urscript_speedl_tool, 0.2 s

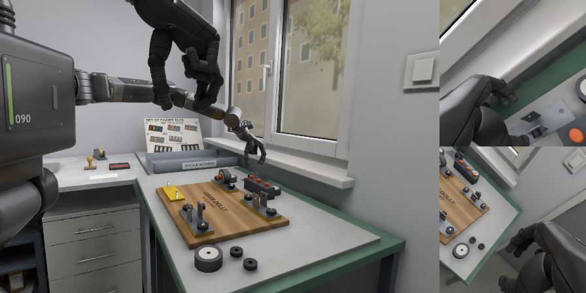R -52 -12 345, 0 100 0, 81 0 58, 37, tips 15 21 124, 24 72 125, 6 73 125, -10 40 66, -22 39 59. L 156 223 1004, 0 100 0, -90 0 -44, 54, tips 15 -12 125, 24 -81 125, 6 -81 125, -10 -40 66, -21 -39 59. Base. Camera 335, 0 15 99, 100 -2 0

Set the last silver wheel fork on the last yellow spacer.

speedl(in_tool([0.000, 0.000, 0.000, 0.00, 0.00, 0.00]), a=5) # right
rq_move(157) # right
set_thumb([0.000, 0.000, 0.000]) # right
set_index([0.000, 0.000, 0.000]) # right
set_middle([0.000, 0.000, 0.000]) # right
set_ring([0.000, 0.000, 0.000]) # right
set_little([0.000, 0.000, 0.000]) # right
speedl(in_tool([-0.001, 0.001, 0.030, 0.00, 0.00, 0.00]), a=5) # left
rq_move(111) # left
set_thumb([0.000, 0.000, 0.000]) # left
set_index([0.000, 0.000, 0.000]) # left
set_middle([0.000, 0.000, 0.000]) # left
set_ring([0.000, 0.000, 0.000]) # left
set_little([0.000, 0.000, 0.000]) # left
set_base([0.000, 0.000, 0.00])
